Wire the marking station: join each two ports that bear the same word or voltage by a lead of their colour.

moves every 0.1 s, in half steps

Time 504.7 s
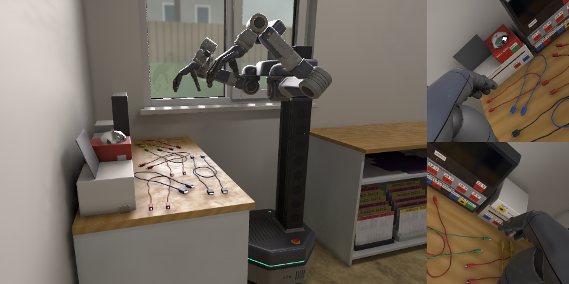C513 R468520620500600500402500479096t515488623i521606624m504606625r487607622l472604602e486495700 L512510525500600501598500522096t515512623i521394624m504394625r487393622l472396602e596509525

R502498502 L502498502
Rm500498500
Ri498500500m500481499r500489501l500498501
Ri496500500m500456485r500458494l502476507
Ri495500500m502444462r502436467l506446496
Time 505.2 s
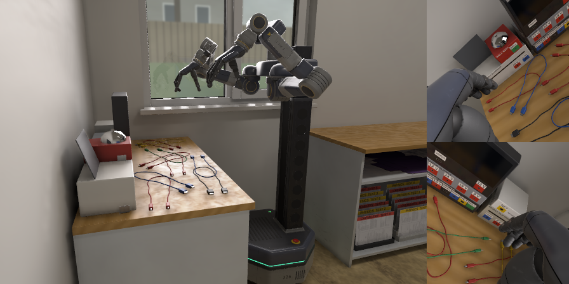C513 R468520620500600500402500479087t515488623i518605624m504573618r487578620l473590608e486495700 L512510525500600501598500522096t515512623i521394624m504394625r487393622l472396602e596509525

Rm502458456r503448447l507438468
Ri498500500m502481468r502475456l504461454
Rl502488462
Rm500499494l500500484
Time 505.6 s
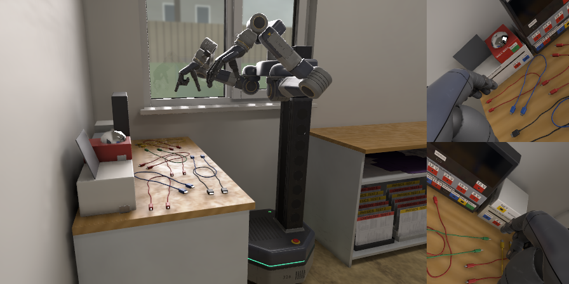C513 R469520620500600500402500479072t515488623i516605624m506543579r490539571l478539563e486494700 L512510525500600501598500522096t515512623i521394624m504394625r487393622l472396602e596509525

Rm500500495r500501495l501500495
Lm500502500
Li498500500m500519499r500511501l500502501
Rl500501499 Li496500500m500544485r500542494l502524507
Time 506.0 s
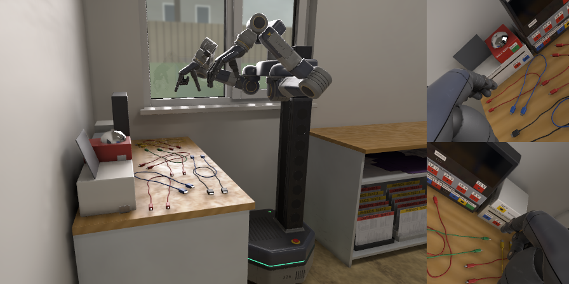C513 R468520620500600500402500479072t515488623i516605624m506543574r490540567l479538560e486494700 L512510525500600501598500522096t515512623i520394624m504405625r488400622l472397603e596509525

Li495500500m501556462r502564467l506554496
Lm502542456r503552448l507562468
Li498500500m502519468r502524453l504539454
Lm501504487l502512463
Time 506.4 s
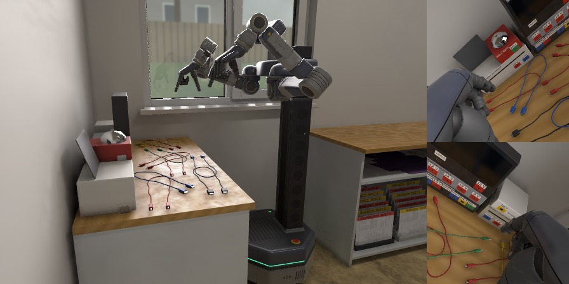C513 R468520620500600500402500479072t515488623i516605624m506543574r490540566l479539560e486495700 L512510525500600501598500522071t515512623i516396624m506456580r490460571l478462570e596509525

Lm501501494r500500493l500499483
Lm500500495r500500498
R502494502 L501492504r500500498
R502480502e500482500 L501478504l501500499e498482500
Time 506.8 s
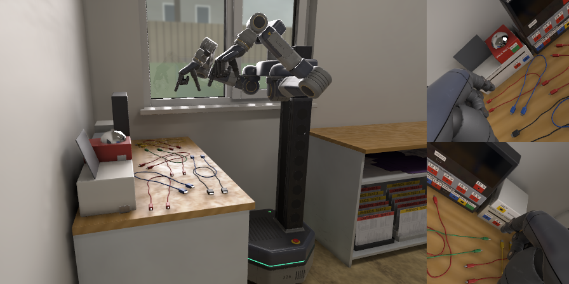C513 R468519620500600500402500479072t515488623i516605624m506543574r490540566l479539560e486494700 L512509525500600501598500522072t515512623i516395624m506456574r490460566l478461560e596508525

R501464504e500466500 L502462502e498464500
R501454504e500458500 L504454503e498456500
R503454505e500460498 L504454503e498458500
R502462502e498464498 L502462502e498462500
